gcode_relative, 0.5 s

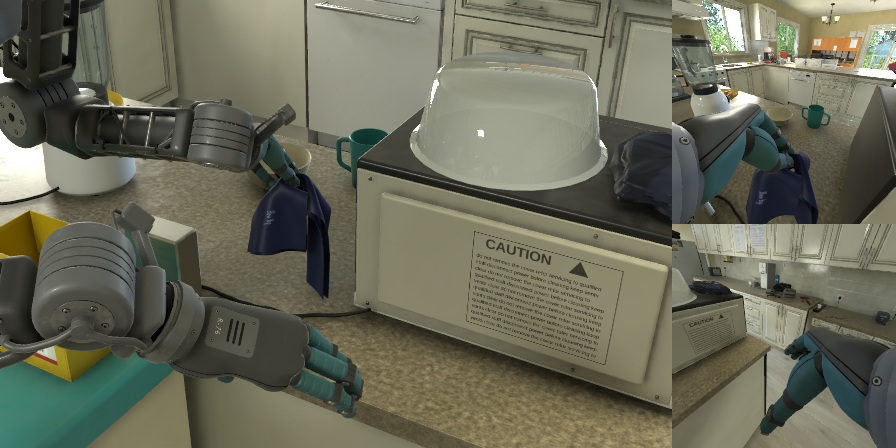R 559 -50 1182, -6 49 -87, 95 30 10, 96, tips 15 -12 123, 21 106 124, 4 106 125, -13 107 122. L 277 398 1114, 30 52 -80, 76 -64 -13, 0, tips 14 -38 125, 23 -51 126, 5 -50 127, -13 -47 121. Camera 903 -564 1699, -43 75 -50, 87 50 0

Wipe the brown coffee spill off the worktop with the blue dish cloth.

T2 G91 G1 X-103.2 Y56.2 Z-1.9 A-2.2 B-1.1 C14.0 S0.2
T2 M100 (thumb) -0.8 3.1 3.0
T2 M100 (index) 1.4 -2.8 2.3
T2 M100 (middle) 0.1 -1.2 1.2
